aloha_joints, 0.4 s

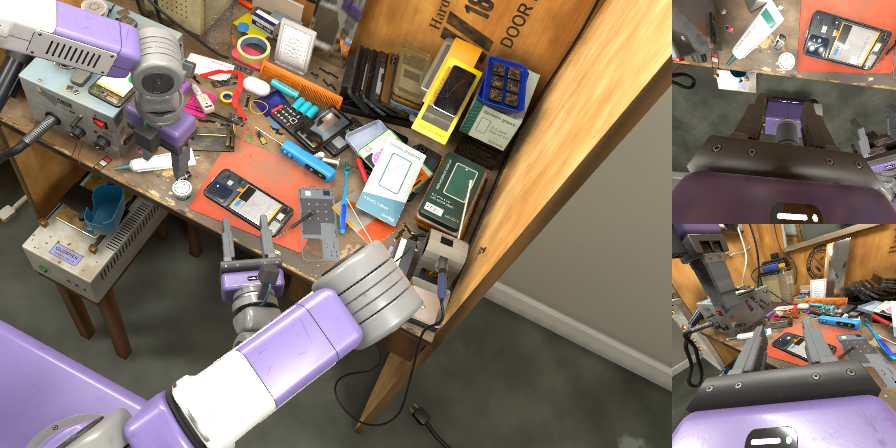R joints 22 68 -3 123 124 87 -24, 475 -85 121, 81 59 0, 59 -81 0, 50. L joints 14 54 38 94 -59 62 -132, 498 80 157, 0 1 -100, -7 -100 -1, 50. Torso joints 242. Camera -8 -312 1039, 52 9 -85, 43 -89 17
[0.240, 0.940, 0.655, 1.632, -1.031, 1.088, -2.305, 0.53, 0.376, 1.188, -0.052, 2.145, 2.161, 1.515, -0.423, 0.53, 0.242]

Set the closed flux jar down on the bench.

done
